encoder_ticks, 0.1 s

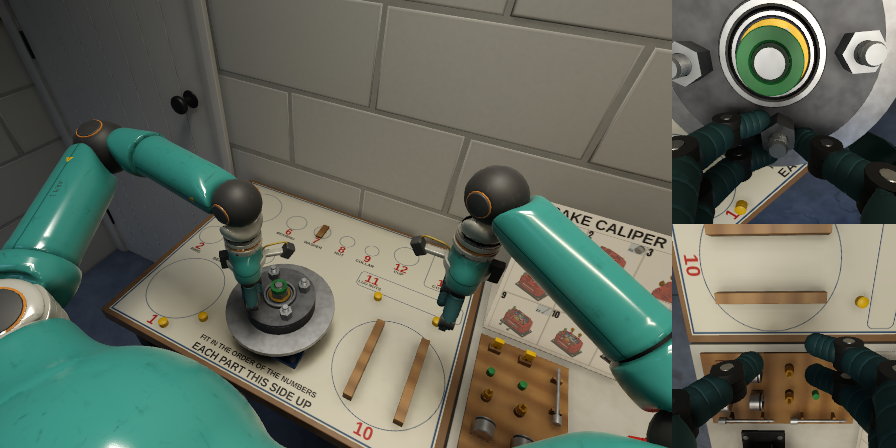R joints 114 88 -58 117 114 -105 59, 420 -265 212, -1 0 -100, 100 3 -1, 28, tips 0 -23 145, 12 22 147, -12 22 146. L joints 122 57 -71 129 -74 90 -42, 352 72 123, 0 1 -100, -79 -61 -1, 10, tips 0 13 144, 12 -17 147, -12 -10 145. Torso joints 376. Base. Camera 21 -227 710, 68 28 -67, 42 -91 5
3349,3052,1392,3377,3341,857,2715,28,0,-23,145,12,22,147,-12,22,146,3432,2698,1242,3518,1201,3073,1567,10,0,13,144,12,-17,147,-12,-10,145,376,0,0,2048

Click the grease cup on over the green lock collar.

3348,3052,1392,3376,3341,857,2714,28,0,-23,145,12,22,147,-12,21,146,3432,2697,1243,3514,1200,3073,1560,0,0,-9,133,12,6,137,-12,2,139,376,0,0,2048
